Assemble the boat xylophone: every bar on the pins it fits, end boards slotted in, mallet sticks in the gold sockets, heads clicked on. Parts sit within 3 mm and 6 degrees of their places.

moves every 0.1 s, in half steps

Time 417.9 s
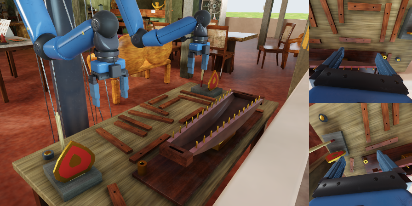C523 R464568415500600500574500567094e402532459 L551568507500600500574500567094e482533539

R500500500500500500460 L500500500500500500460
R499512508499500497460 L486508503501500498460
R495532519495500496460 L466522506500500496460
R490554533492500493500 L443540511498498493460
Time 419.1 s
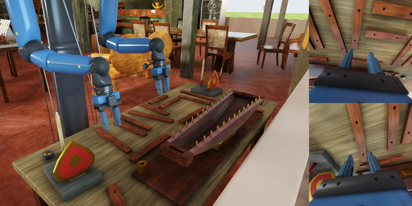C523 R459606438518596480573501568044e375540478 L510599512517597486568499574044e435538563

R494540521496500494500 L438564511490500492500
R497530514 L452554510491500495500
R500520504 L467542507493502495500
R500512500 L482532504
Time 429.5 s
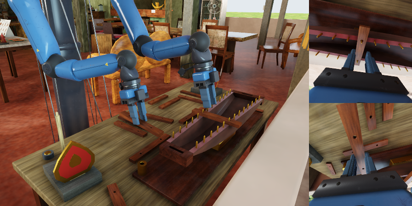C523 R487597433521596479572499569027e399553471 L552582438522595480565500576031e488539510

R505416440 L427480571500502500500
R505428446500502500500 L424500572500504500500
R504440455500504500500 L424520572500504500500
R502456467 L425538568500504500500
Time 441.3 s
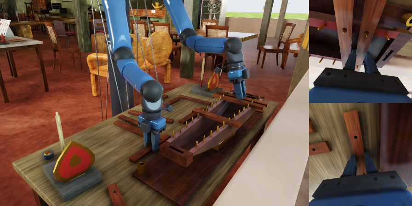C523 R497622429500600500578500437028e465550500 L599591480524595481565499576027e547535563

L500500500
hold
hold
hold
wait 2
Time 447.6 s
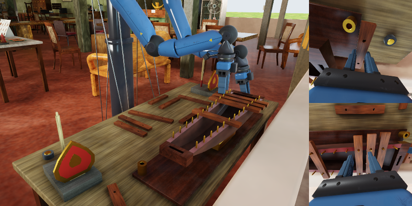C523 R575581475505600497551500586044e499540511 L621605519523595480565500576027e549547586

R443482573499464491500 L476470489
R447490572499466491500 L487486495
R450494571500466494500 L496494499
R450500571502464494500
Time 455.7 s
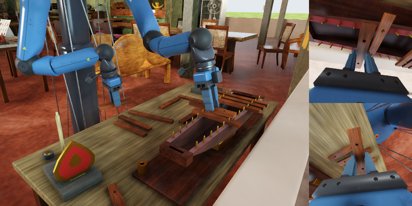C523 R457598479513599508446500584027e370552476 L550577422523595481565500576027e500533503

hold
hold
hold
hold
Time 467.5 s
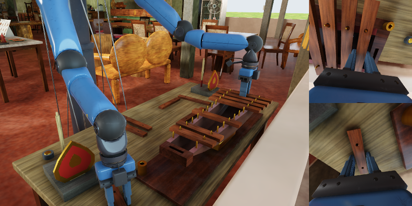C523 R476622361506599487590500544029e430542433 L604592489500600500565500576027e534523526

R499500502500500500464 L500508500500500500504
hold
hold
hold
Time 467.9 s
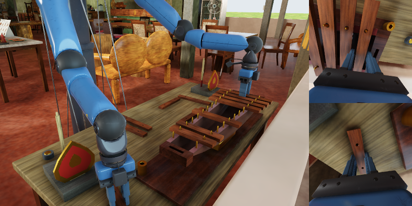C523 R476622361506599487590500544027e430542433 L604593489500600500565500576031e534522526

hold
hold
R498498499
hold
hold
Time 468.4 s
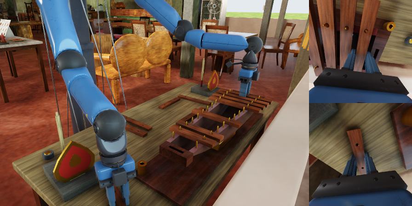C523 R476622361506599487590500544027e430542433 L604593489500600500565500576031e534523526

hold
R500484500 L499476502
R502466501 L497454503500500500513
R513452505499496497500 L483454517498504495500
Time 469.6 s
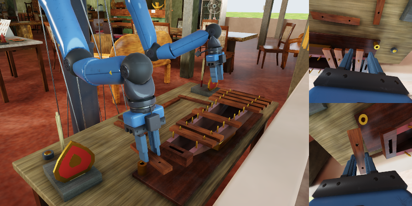C523 R498586370514598488578497562027e436541436 L577582513518597486569498572044e499552547

R565444550502482501500 L442550564491496496500
R566460557501482503500 L451556567493494497500
R568478564500482504500 L459560570494492498500
R564492562500484504500 L464560574496492499500
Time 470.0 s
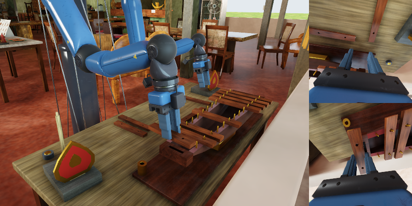C523 R513579384513599490569498572027e444538439 L566594528521596481566500575044e480557556

R558506556501488503500 L467558575496492499500
R547514545499492502500 L471554572499492497500
R533514532499496502500 L475550566501492498500
R518514520 L482544553503494499500
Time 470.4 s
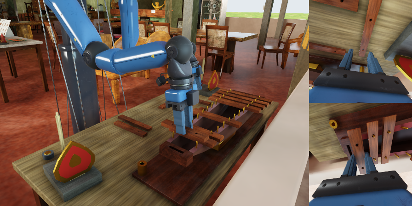C523 R522582392511599490565500576027e450536442 L560606543523595481561501579044e468558559

R506516507500498500500 L489538536503496499500
R499514502 L493530519
L497520507500498500500
R500500500 L499512502
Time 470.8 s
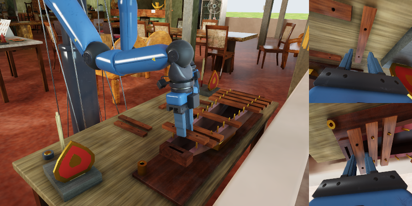C523 R523584393511599491565500576027e450537443 L559612547524595482560500580044e465557559

hold
hold
hold
hold
R503500499 L497520501
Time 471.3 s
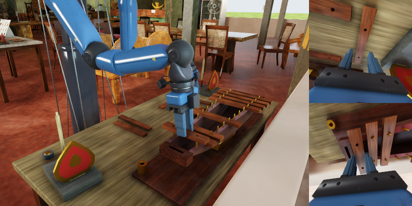C523 R523584393511599490565500576027e450537443 L559613547524595482560500580044e465557559

R503504499 L497540501
R502514501 L500542500
R499520502 L500530500500500500460
R499522502 L500516500500500500460
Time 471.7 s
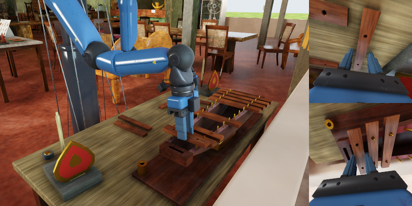C523 R523587393511599490565500576027e450536443 L559621547523596482560500580044e466557559

R500522500 L500504500500500500460
R500520500
R500516500500500500510 L499500502501500498460
R498508499500500500504
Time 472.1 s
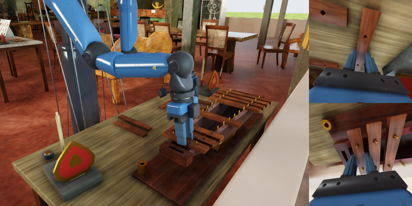C523 R523592393511599491565500576027e450537443 L559621547524595482560500580027e466557559

hold
R500500500 L500500500
hold
hold
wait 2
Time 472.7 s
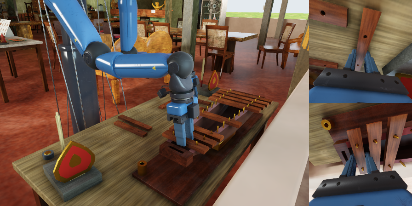C523 R523592393511599490565500576031e450537443 L559621547524595482560500580027e465557559

R500476500 L500484500
R496452505500500500513 L499466497
R483448528 L497442490
R464456555 L494422481
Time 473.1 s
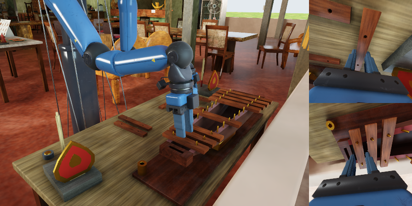C523 R522584395512599490565500576031e449538445 L559614546524595482560500580027e465557559

R450468575 L491414460498502499500
R444482586 L488418440498504499500
R441504589 L487426427498504499500
R442524587500498500500 L489432417498504499500
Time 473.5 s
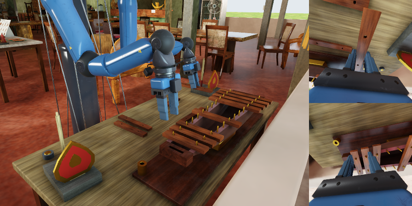C523 R512579411512599490565500576044e437548456 L557598537525595482561499579027e465557560

R444542581 L491438409498504499500
R445552580501498503500 L496444407498504499500
R446558576 L503450405498504499500
R447558574502498501500 L511456402
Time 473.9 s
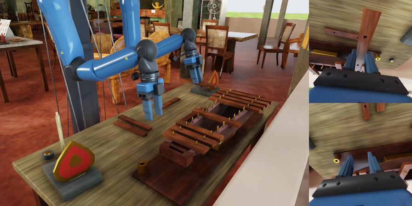C523 R498590431511599490564501577044e421555467 L556584514525595481563499577027e474558557

R445556573 L520462401497502501500
R444554575500498500500 L526470401
R443552577 L530480398499502502500
R443546577 L532486399
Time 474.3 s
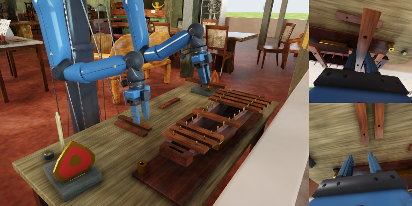C523 R486602447512599490563501578044e403558475 L561577492524595480564500577027e488555546

R447540574 L532494399499502502500
R452532565503498499500 L530502398
R461524552 L526506397500500500500
R474518535 L523510400
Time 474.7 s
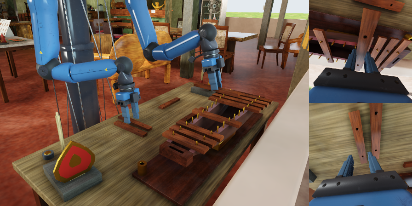C523 R475610462512599490562500578044e389557477 L567577470523595480565500576027e499549532

R487518518 L519514404500502500500
R495516507 L516516416500502500500
R499508502 L511514438
R502502501 L505512457
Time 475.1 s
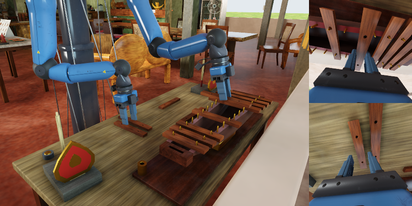C523 R473613464512599491562500578044e387556477 L571580453522596481565500576027e505542520

L503514480
L501514496
L500508500
hold
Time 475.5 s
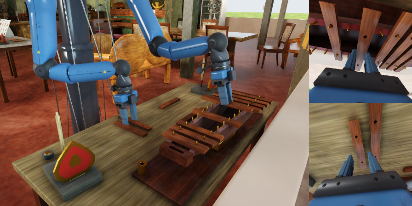C523 R474613464512599491562500578044e387556477 L571583449523595481565500576027e506541519

L500500500
hold
R500504500 L499500502
R498520499 L499510502
R497536501 L500520500
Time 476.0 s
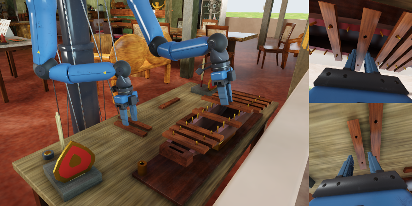C523 R474615464512599491562500578044e387556477 L571585449522595481565500576027e505541519

R497538501 L500526500
R498530499500500500460 L500526500
R500516500500500500460 L500522500
R500504500500500500460 L500518500500500500510
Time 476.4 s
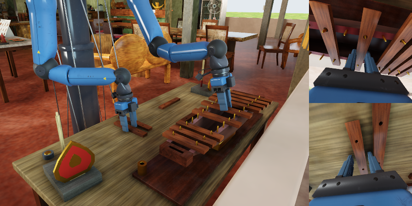C523 R473621464512599491562500578044e387556477 L571590448522596481565500576027e505541520

R500500500 L500510500500500500504
R500500500500500500461
hold
hold
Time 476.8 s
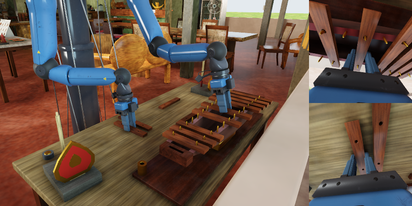C523 R473622464512599491562500578027e387556477 L571591448522596481565500576031e505541520

hold
hold
hold
R500484500 L497476501
R503466499 L498454506500502500500
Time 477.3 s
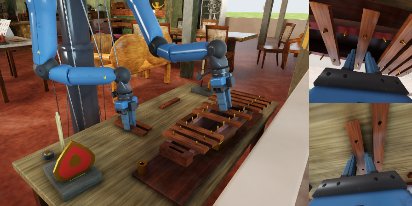C523 R474619464512599491562500578027e387556477 L571588449522595481565500576031e505541520

R521448491498500499500 L495452524502512501500
R542434479496502499500 L491462548504524501513
R563430468496502499500 L488470562504532501500
R576432462496502499500 L486476565506536502500
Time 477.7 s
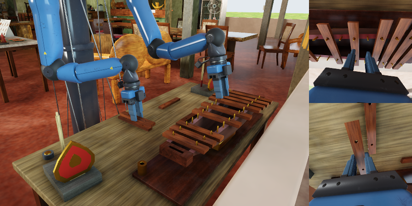C523 R484605458513598489563500578027e396557476 L569580459518596479579499562031e504544525

R581436460496502499500 L482482564506538502500
R582438458496502499500 L481486561506538502500
R582438458498502499500 L480490559506538502500
R583438461 L477494555504538501500
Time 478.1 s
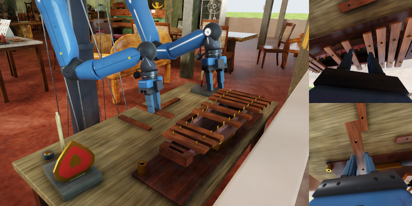C523 R502591449513598487564501577027e416556473 L564577473511597478593498537044e501548532

R585440461501502498500 L476502553504538501500
R586444459 L475508550506536502500
R589456456504500500500 L472514545506536502500
R592468453 L474520540506538502500
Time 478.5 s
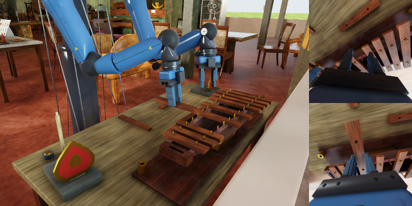C523 R522581440513599489565500576027e438550466 L559579483504598480600498509044e497551539

R595482450504500501500 L474528535506538502500
R594494450 L474534531506538502500
R588504452500500500500 L472542528506536500500
R580508457500500500500 L476546525509536499500
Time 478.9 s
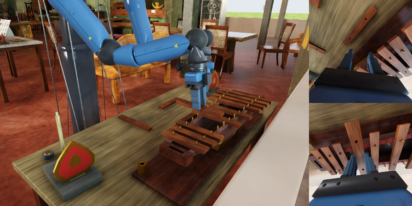C523 R540580430512599491565500576027e458536459 L554586489498599483599499483044e493553543

R562510466 L479550522509536499500
R543512476498502499500 L480556520509536499500
R521516489 L482558519510536497500
R505514498 L487558517510536495500
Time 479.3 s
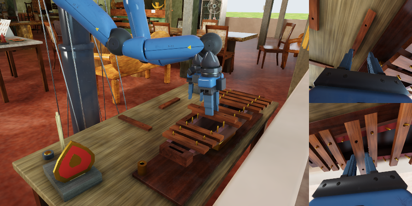C523 R550583425511599490565500576027e468526455 L549600494496600492588500453044e489555545

R499510502 L494554517511534493500
L496548518509530493500
L499540515507522494500
L500532511506514496500
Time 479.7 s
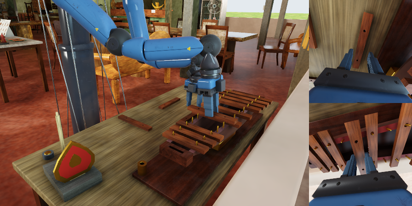C523 R550584425511599490565500576027e467526455 L549610498499600499577500436044e486555547

L502522507503508497500
L501516503
L500508500
hold
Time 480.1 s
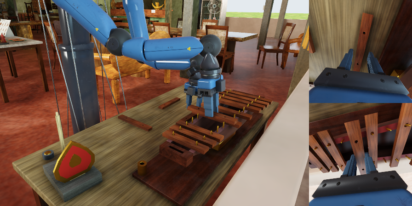C523 R550584425511599490565500576027e467527455 L549614498500600500576500435044e486556547

hold
L500500500
L500504500
R498500499500498500500 L500520500
R500504500 L500536500
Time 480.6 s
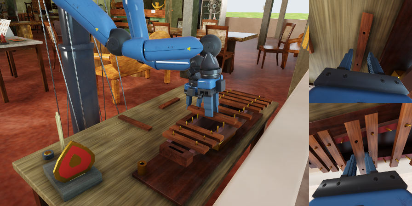C523 R550584425511599490565500576027e467527455 L549616498500600500576500435044e486556547

R499512502 L500538500
R499518502 L500530500500500500460
R500524500 L500516500500500500460
R500522500 L500504500498500499460
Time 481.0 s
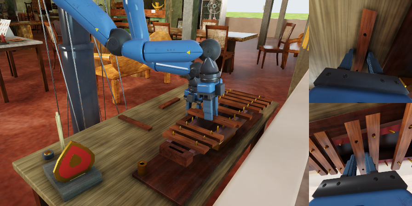C523 R550588425511599490565500576027e467526455 L549622498500600500576500435036e486555547

R498518499 L498500499498500499464
R498516499500500500510 L497500501500500500500
R500510500500500500504
hold
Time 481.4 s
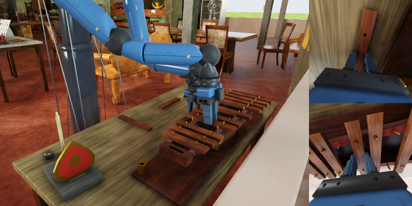C523 R550592425511599490565500576027e468526455 L549622498500600500576500435027e486556547

hold
hold
hold
hold
hold
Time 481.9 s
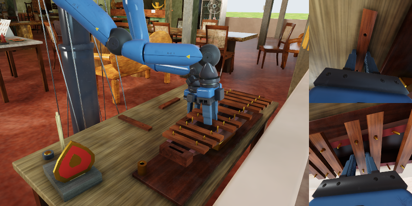C523 R550592425511599490565500576031e468526455 L549622498500600500576500435027e486556547

R499476502 L500484500
R494454504500500500513 L498466499500498500500
R473450522499500497500 L495446496499488497500
R444458541 L488430491499476497500
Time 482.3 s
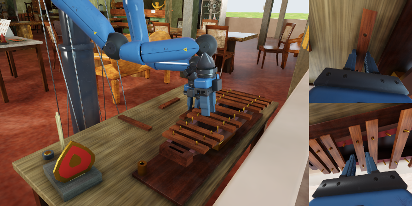C523 R546583428512599490565500576031e464530456 L548614497501600499580499440027e485556547

R424468555497500497500 L484424485497468497500
R415480562495500496500 L481426476497466497500
R410500563497500497500 L484430468497464497500
R413516561497500497500 L491434462497462497500
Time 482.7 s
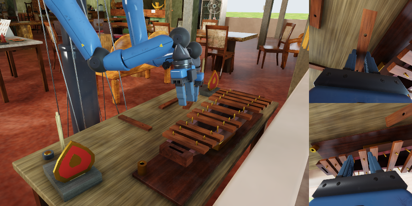C523 R528580441516598487565500576044e447545465 L544597492505600498593495463027e484556546

R416534560496500499500 L496440458496462499500
R419548557496500499500 L502444454496464499500
R422558554497500497500 L507450453496464499500
R425560553 L513456454496464499500
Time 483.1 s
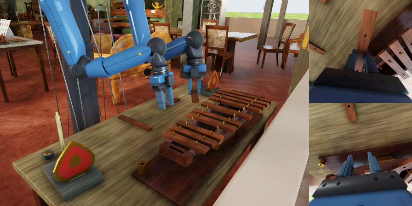C523 R510591454518597484564500576044e426554472 L545586482507600497599493491027e489554540

R422558554499498497500 L521462455497464501500
R421556556497498497500 L528470455497462501500
R421552558 L533478459499462502500
R423546559499500497500 L536482460499464502500
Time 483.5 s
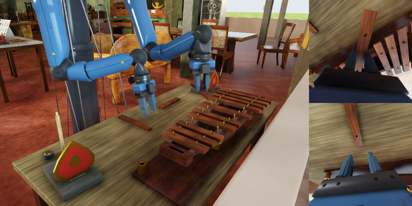C523 R493603466520596483564500577044e404558475 L552580472506600498598494520027e496549530

R426540555497500497500 L540486462499464502500
R432534551499498497500 L543492465499464502500
R447526540499498497500 L546498468499464502500
R462522528 L550500470499462502500
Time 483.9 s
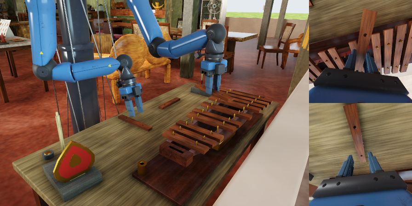C523 R479610476523595481563500577044e388557473 L562579464505600500588496547027e505542522

R482518515 L551504472499462504500
R494516504 L550508474499464504500
L549510478499466504500
L545510483499470504500
